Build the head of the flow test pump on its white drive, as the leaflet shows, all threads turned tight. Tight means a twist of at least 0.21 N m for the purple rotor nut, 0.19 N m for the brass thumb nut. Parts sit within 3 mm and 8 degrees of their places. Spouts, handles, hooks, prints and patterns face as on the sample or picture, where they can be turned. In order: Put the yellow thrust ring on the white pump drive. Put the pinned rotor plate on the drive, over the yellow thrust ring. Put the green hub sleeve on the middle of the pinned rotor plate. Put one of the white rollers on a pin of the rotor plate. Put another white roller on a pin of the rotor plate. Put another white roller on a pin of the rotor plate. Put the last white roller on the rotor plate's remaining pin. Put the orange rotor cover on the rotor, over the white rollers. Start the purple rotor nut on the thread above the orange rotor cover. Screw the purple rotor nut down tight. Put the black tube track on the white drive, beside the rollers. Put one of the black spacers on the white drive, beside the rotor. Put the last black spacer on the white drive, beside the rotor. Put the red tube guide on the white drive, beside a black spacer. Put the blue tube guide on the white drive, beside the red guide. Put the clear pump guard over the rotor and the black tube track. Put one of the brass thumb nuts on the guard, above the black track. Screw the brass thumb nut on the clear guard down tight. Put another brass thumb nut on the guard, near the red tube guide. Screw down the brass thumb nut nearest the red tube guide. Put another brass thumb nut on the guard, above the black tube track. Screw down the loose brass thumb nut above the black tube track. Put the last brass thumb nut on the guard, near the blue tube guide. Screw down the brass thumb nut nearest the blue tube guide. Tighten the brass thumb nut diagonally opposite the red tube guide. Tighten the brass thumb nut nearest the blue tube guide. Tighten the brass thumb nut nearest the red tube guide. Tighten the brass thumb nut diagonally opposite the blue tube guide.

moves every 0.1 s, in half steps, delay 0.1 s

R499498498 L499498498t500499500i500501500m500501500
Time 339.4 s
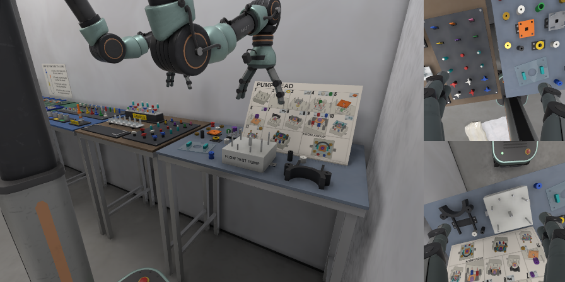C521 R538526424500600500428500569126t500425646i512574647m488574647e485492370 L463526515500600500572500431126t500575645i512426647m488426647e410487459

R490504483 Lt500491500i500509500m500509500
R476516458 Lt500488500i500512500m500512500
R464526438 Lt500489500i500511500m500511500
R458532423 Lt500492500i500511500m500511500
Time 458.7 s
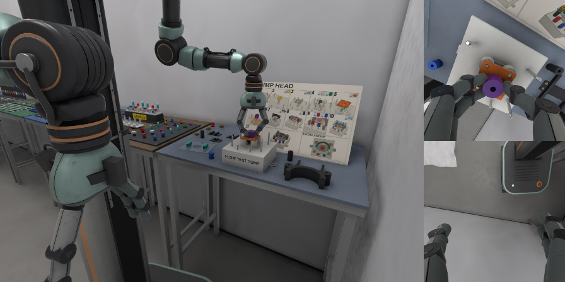C521 R465555306500600500530500595126t500425646i512574647m488574647e389475316 L537560441500600500599500486021t500519645i512481646m488482646e464489470

Lt500503500i500498500m500497500
Li500498500
hold
L498500501500494500500
L498500501500462500500
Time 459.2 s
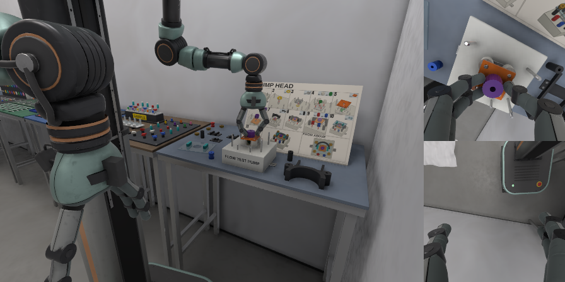C521 R465555306500600500530500595126t500425646i512574647m488574647e389475316 L537560442500600500599500487026t500522645i512478646m488479646e464489471

L500500500500426500500
L500498500500410500500t500501500m500499500
L498498501500406500500i500499500m500498500
L499498503500406500500t500502500
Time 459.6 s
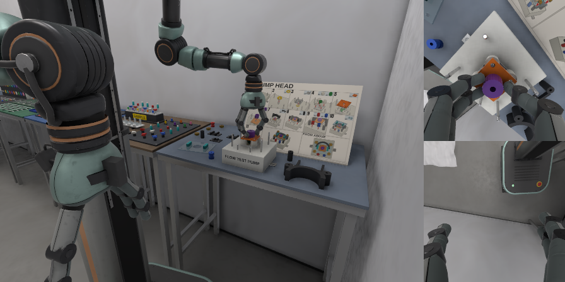C521 R465555306500600500530500595126t500425646i512574647m488574647e389475316 L537560442500600500592500538027t500522645i512478646m488478646e464489471

L499500503500406500500
L498500501500406500500
L498500501500408500500t500497500i500503500m500504500
L497498499500410500500t500489500i500511500m500511500
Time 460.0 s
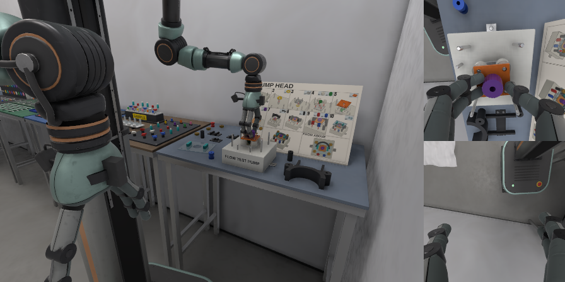C521 R465555306500600500530500595126t500425646i512574647m488574647e389475316 L537560442500600500546500589030t500524645i512477646m488477646e464488471

L497498499500412500500t500494499i500505499m500505499
L497498502500446500500t500486494i500511496m500511496
L498500501500480500500t500476488i500517492m500518492
Lt500475487i500519492m500521491
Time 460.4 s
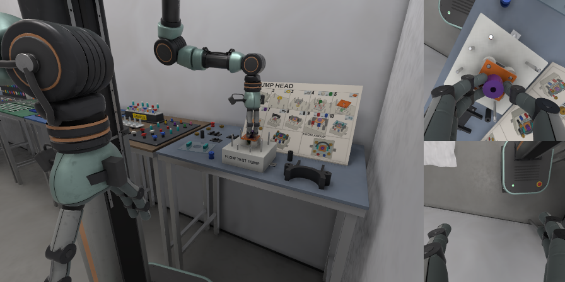C521 R465555306500600500530500595126t500425646i512574647m488574647e389475316 L536560442500600500498500600019t500518645i512482646m488481646e463488471

L500498500500502500500t500474487i500521492m500523491
L500498500500504500500
L500498500500506500500i500520492
L500498500500516500500
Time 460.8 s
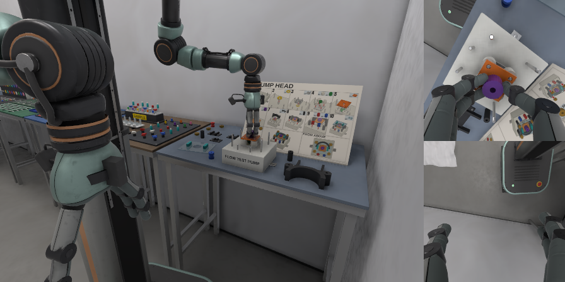C521 R465555306500600500530500595126t500425646i512574647m488574647e389475316 L536561442500600500500500600018t500518644i512483646m488482646e463488471

L500498500500526500500
L500498500500532500500t500476489i500518493m500520492
L498498501500530500500t500475488i500519492
L498498501500520500500t500474487i500520492m500521491
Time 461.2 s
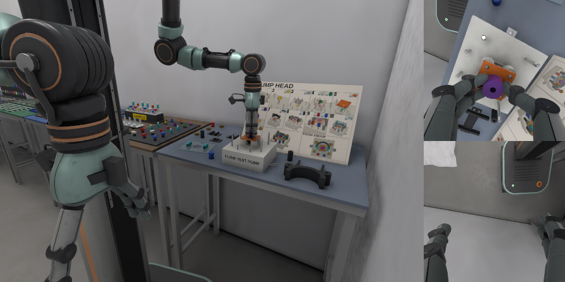C521 R465555306500600500530500595126t500425646i512574647m488574647e389475316 L536561442500600499519501598018t500518644i512483646m488483646e464488472

hold
hold
hold
hold
L498498501502512499500
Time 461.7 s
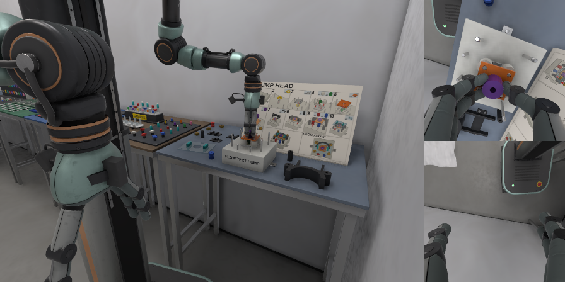C521 R465555306500600500530500595126t500425646i512574647m488574647e389475316 L536561442500600499525501597018t500518644i512483646m488483646e464488472

L500498500502524499500
L500498500500530500500
L498498501500528500500
L498498501500516500500
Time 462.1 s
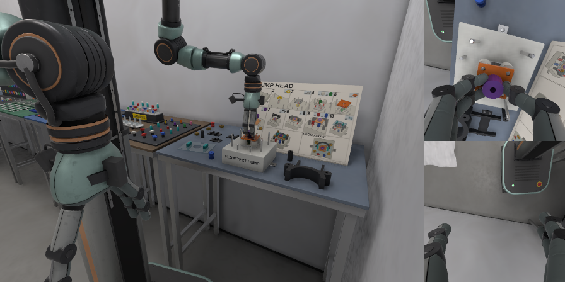C521 R465555306500600500530500595126t500425646i512574647m488574647e389475316 L536561442500600499540500592018t500518644i512483646m488483646e464488471

hold
hold
L498498501500510500500
L498498501500518500500
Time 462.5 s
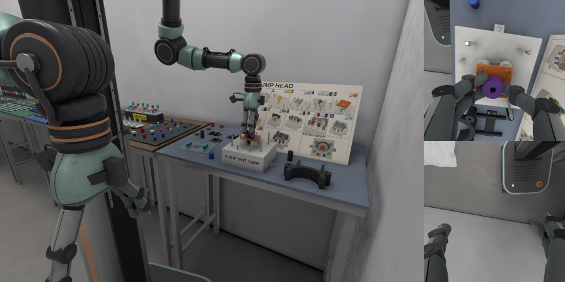C521 R465555306500600500530500595126t500425646i512574647m488574647e389475316 L536561442500600499544501590018t500518644i512483646m488483646e464488472

L498498501502520499500
L498498501502520499500
L498498501500520500500
L498498501500518500500
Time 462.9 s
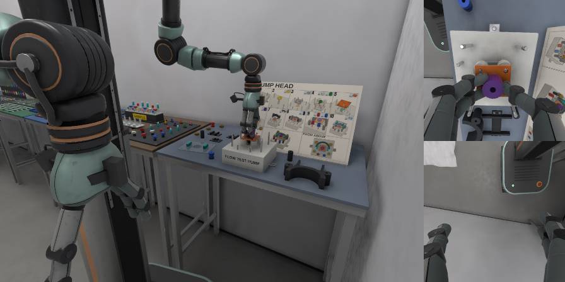C521 R465555306500600500530500595126t500425646i512574647m488574647e389475316 L536561442500600500557500582018t500518644i512483646m488483646e464488471

L498498501500512500500
hold
hold
L498498501500514500500
